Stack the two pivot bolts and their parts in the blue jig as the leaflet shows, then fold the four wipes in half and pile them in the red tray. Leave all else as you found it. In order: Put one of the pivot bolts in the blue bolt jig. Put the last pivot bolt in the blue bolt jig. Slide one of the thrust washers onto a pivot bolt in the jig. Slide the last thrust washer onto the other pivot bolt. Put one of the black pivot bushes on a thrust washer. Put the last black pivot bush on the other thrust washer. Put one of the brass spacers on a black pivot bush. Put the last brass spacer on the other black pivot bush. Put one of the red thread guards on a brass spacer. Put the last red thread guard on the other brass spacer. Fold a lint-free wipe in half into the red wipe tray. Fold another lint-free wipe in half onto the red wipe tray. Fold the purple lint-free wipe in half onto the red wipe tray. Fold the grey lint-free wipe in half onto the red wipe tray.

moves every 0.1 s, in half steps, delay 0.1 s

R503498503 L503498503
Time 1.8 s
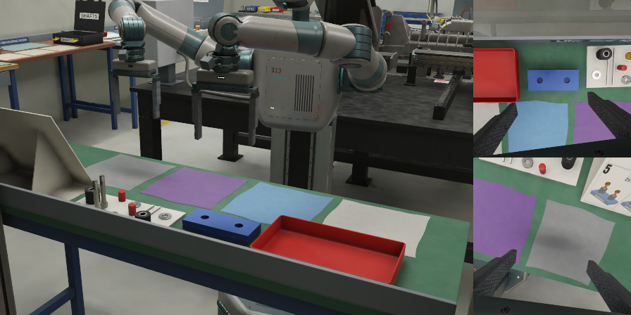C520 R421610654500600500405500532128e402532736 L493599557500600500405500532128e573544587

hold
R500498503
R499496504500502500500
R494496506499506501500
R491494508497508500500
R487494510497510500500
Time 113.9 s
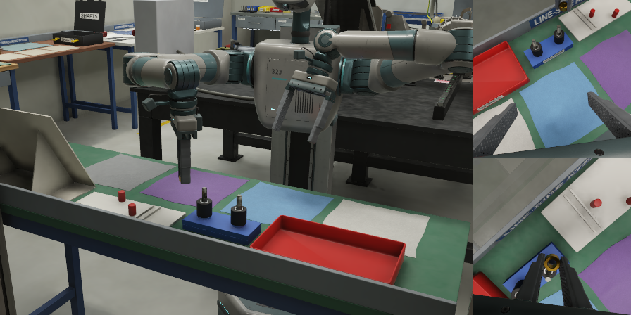C520 R470626559500600500474500597027e431569635 L539607594465589471437500577128e643545585

R588496481500480500500
R588498481500480500500
R588498481497480500500
R585498484497480500500
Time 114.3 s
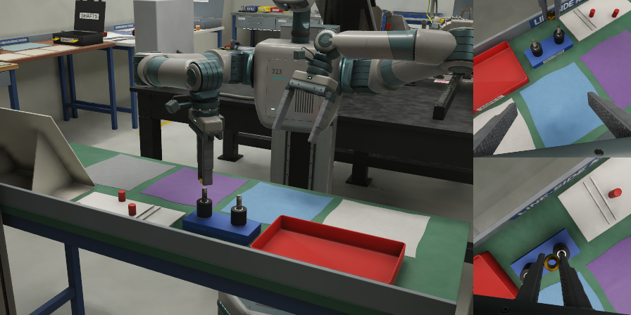C520 R483626556500600501463499593027e440568629 L539607594465589471437500577128e642545585

R581498485497480500500
R572498485500482500500
R564500488500484500500
R550504490500488500500
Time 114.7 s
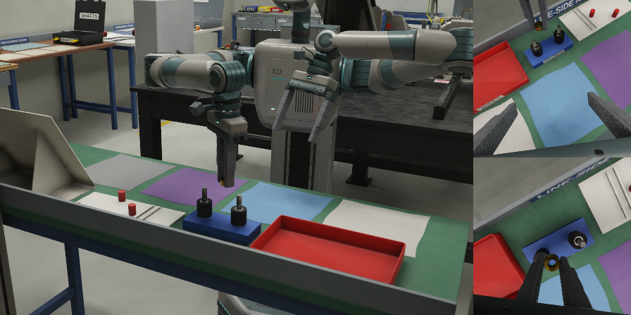C520 R496626553500600500454500589027e449567624 L539607594465589471437500577128e642545585

R535510493499492499500
R520514497
R510516501
R503514503
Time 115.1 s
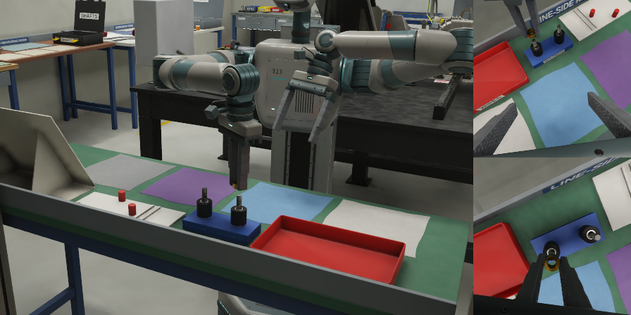C520 R503627551500600500449500586027e454568621 L540607594465589471437500577128e643545585

R500512503
R500508503
hold
hold
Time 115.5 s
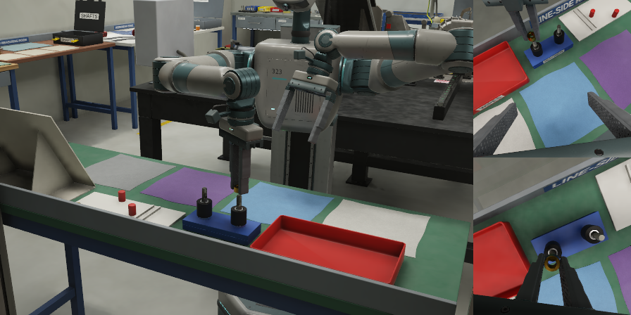C520 R503630551500600500449500586027e454570621 L539607594465589471437500577128e643545585

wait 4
R499498504
hold
hold
R497498503
hold
hold
R497502503
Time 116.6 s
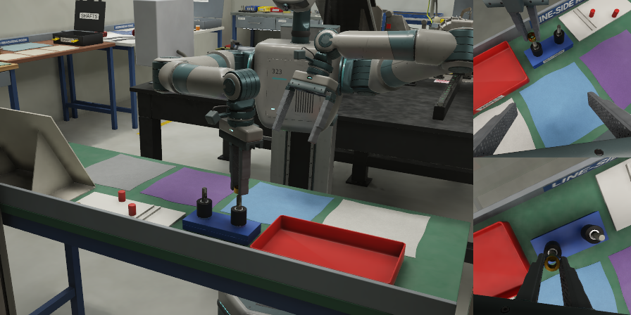C520 R503630551500600500449500586027e454570621 L540607594465589471437500577128e643545585

R497506503
R497510503
R499512501
R500512503
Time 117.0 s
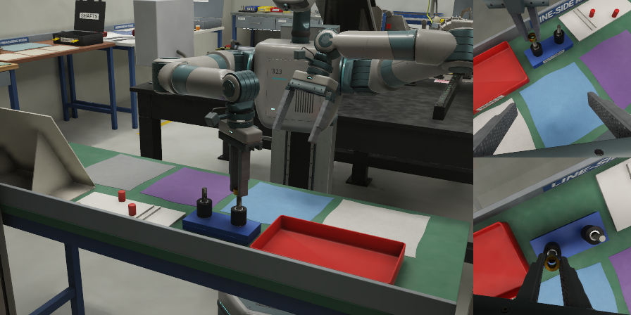C520 R503631551500600500449500586027e453570621 L540607594465589471437500577128e643545585

R500512503
R500512503
R499512501
R499516501
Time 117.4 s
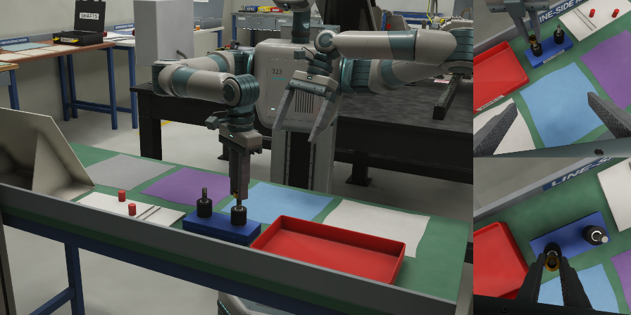C520 R503634551500600500449500586027e453572621 L540607594465589471437500577128e643545585

R499520501
R500524503
R499526504
R499524504
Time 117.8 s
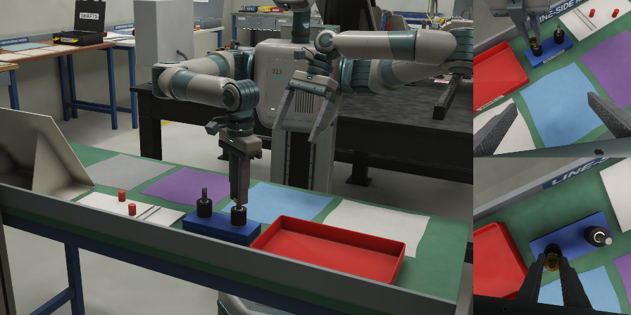C520 R503637551500600500449500586027e453574621 L540607594465589471437500577128e643545585

R497520503
R499514501
R500508503
R500504503
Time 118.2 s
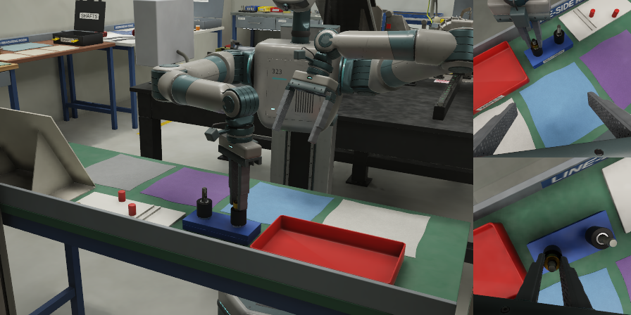C520 R503640551500600500449500586027e453576621 L540607594465589471437500577128e643545585

R500504503
hold
hold
hold
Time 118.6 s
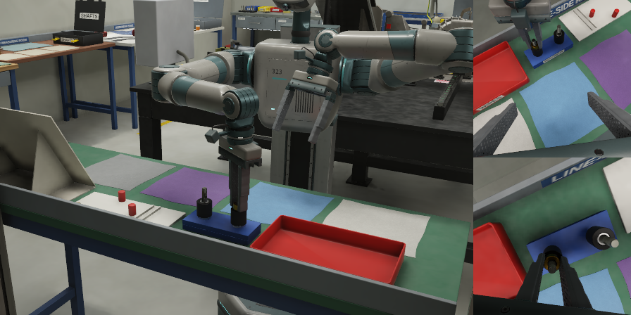C520 R503641551500600500449500586027e453576621 L540607594465589471437500577128e643545585

hold
R500498503501500501510
hold
hold
hold
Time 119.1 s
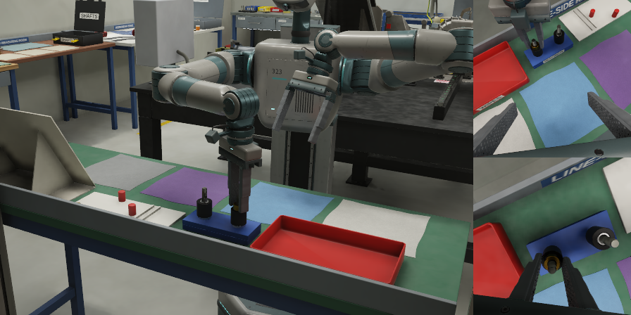C520 R503641551500600500449500586037e453576621 L539607594465589471437500577128e643545585

hold
hold
R497494503
R500488503
R499478504
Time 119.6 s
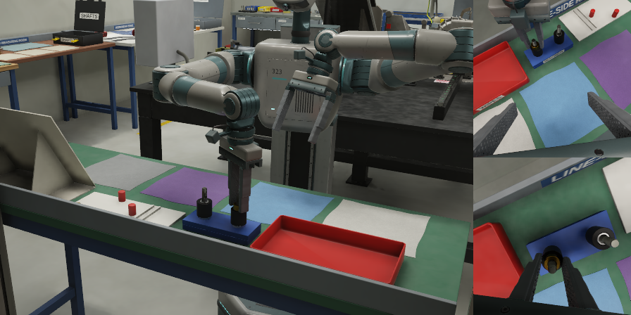C520 R503641551499600500449499586037e454576621 L539607594465589471437500577128e643545585

R500468503
R500458503
R497448503
R491444506
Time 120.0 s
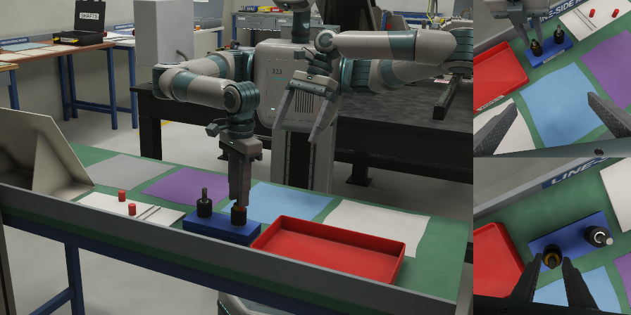C520 R503636551500600500449500586037e454574621 L539607594465589471437500577128e643545585

R483442508
R463450514499504499500
R446462519499510499500
R423478528500514500500
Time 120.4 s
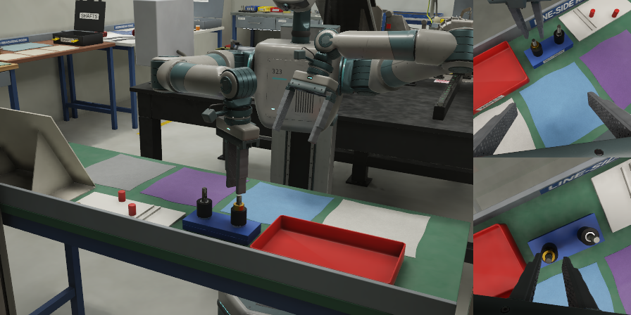C520 R500628552500600500449500586037e452569622 L540607594465589471437500577128e643545585

R409488531500518500500
R398494536500518500500
R391496538500520500500
R388496540500520500500
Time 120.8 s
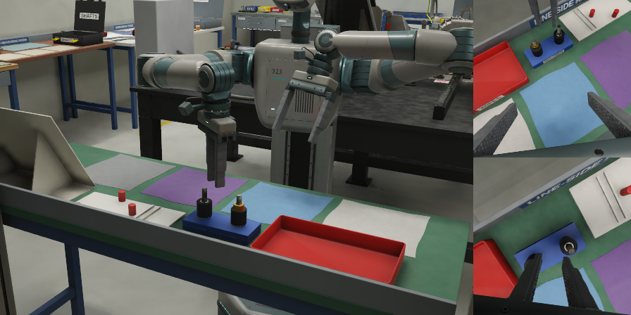C520 R486626556500600500457500590037e442568627 L539607594465589471437500577128e643545585

R387498539500520500500
R387500539500520500500
R385502538500522500500
R385504538500524500500
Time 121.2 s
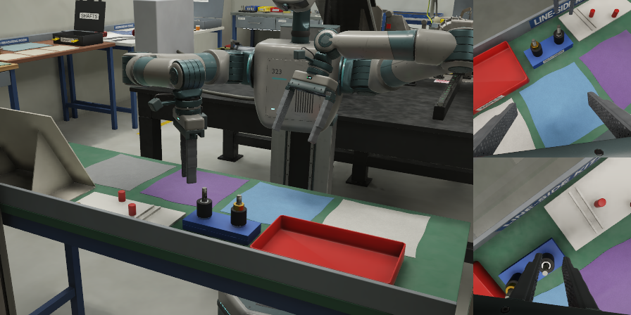C520 R469626562500600499467501595037e429569636 L539607594465589471437500577128e643545585

R385508535500526500500
R385510535501528501500
R387512533501528501500e453508549
R387512533501528501500e456508549
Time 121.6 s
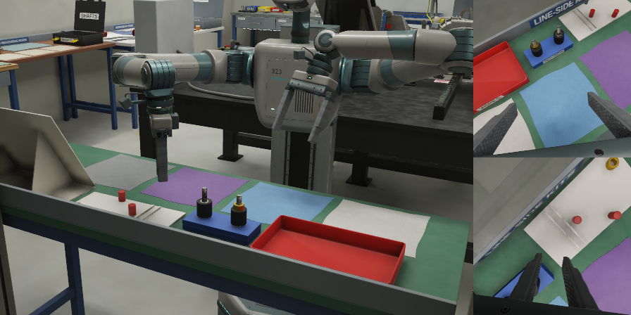C520 R451628567500600499481501598037e419570645 L539607594465589471437500577128e643545585

R387514533500528500500e459506546
R385512532500528500500
R385514532500530500500
R387512530500530500500
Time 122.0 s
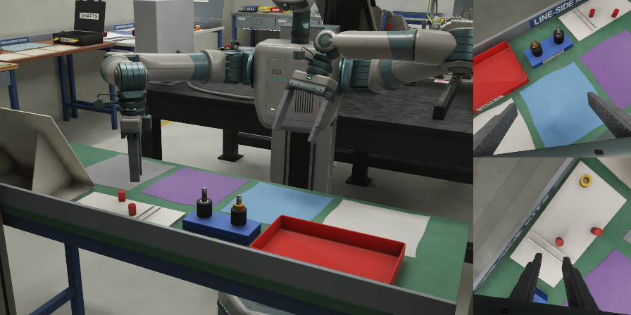C520 R433630572500600500496500600037e412571653 L539607594465589471437500577128e643545585

R388514532500528500500
R388514532500528500500
R388514532500528500500
R390512530499528501500
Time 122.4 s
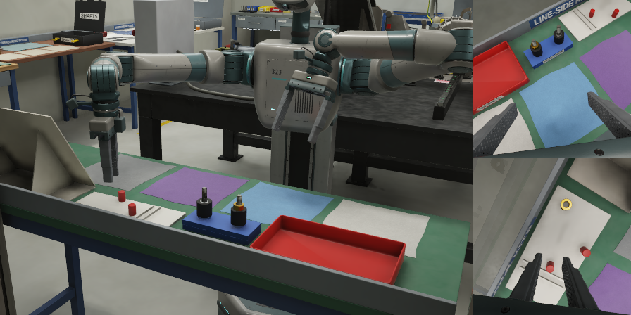C520 R415633576501600500511500599037e407573660 L539607594465589471437500577128e643545585

R394514529500526503500
R404520528500522503500
R416532524501518501500
R433544521
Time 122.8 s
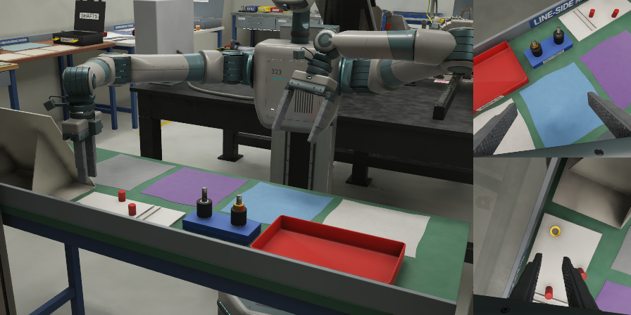C520 R399636580500600500525500597037e404575665 L539607595465589471437500577128e643545585

R448554515
R463558511499502501500
R477556506
R490550504
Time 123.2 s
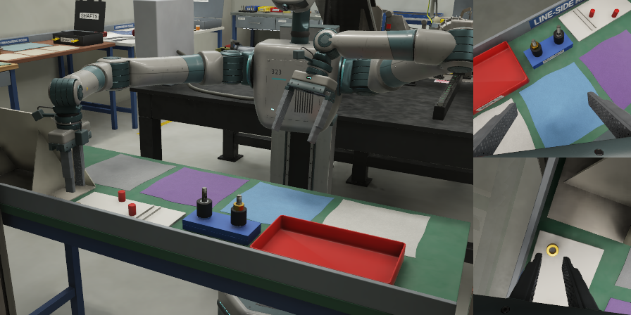C520 R390644583500600500528500596037e402578667 L539607594465589471437500577128e643545585

R497542503
R501530501
R501520501
R501510501
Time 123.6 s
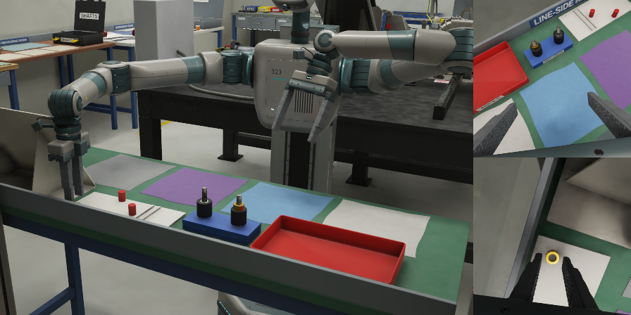C520 R389651583500600500528500596037e402582668 L539607594465589471437500577128e643545585

hold
hold
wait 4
R506496500
hold
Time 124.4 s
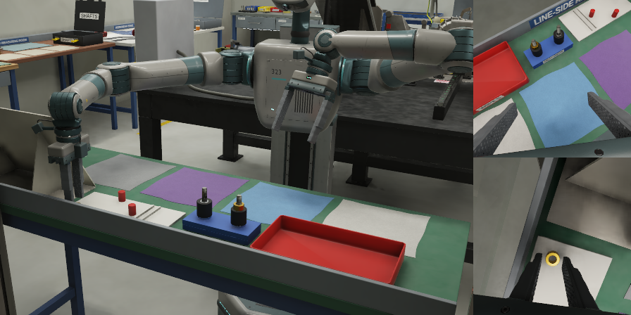C520 R389652583500600500528500596037e402583668 L539607594465589471437500577128e643545585

hold
hold
hold
R501504501
R501512501
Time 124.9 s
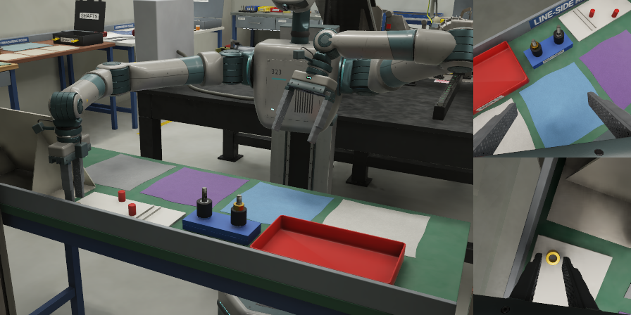C520 R390652583500600500528500596037e402583668 L539607594465589471437500577128e643545585

R503522503
R503526503
R503526503
R503524503
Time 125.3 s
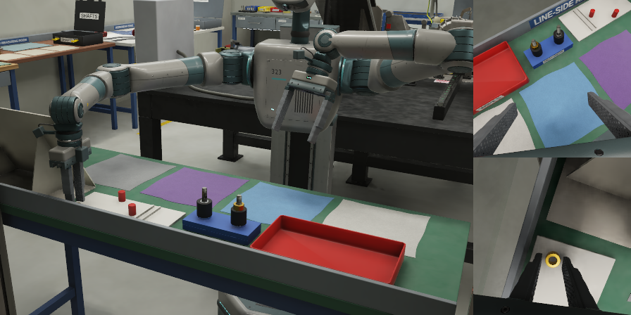C520 R390655583500600500528500596037e402584668 L539607594465589471437500577128e643545585

hold
hold
hold
hold
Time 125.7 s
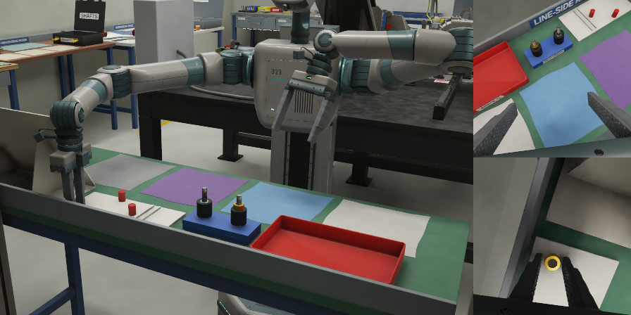C520 R390658583500600500528500596037e402586668 L539607594465589471437500577128e643545585

R501498501
hold
R501498501500500500463
hold
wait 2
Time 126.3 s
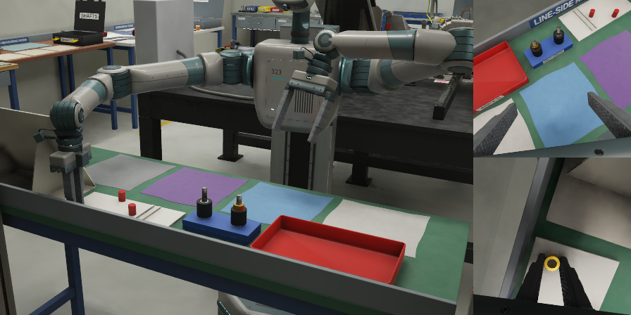C520 R390658583500600500528500596027e402586668 L539607594465589471437500577128e643545585

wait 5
R501496501
R501492501
R501490501
R504486501
R504484501
R504478501
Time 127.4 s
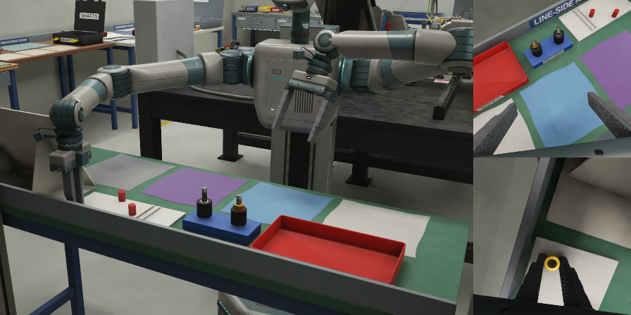C520 R390657583500600500528500596027e402585668 L539607594465589471437500577128e643545585

R504472501
R506466500
R511464497
R523466492500498500500
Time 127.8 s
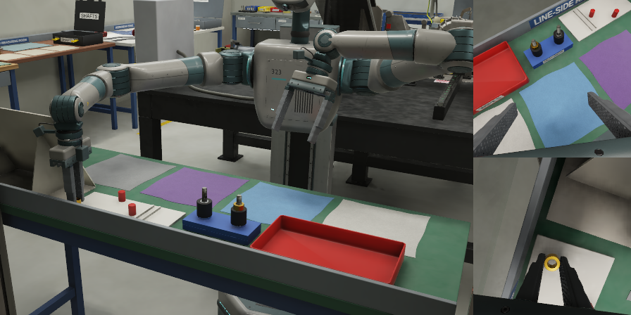C520 R390654583500600500528500596027e402584668 L539607594465589471437500577128e643545585

R538470485500494500500e511484477
R554476478500488500500e514484472
R567478471500486500500
R577480466500484500500
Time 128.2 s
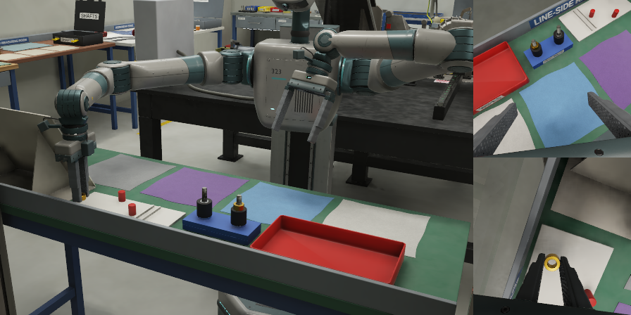C520 R395649580500600500525500597027e403581666 L539607594465589471437500577128e643545585

R584482465500484500500
R589482465500480500500
R591482467500476500500
R592482468500472500500
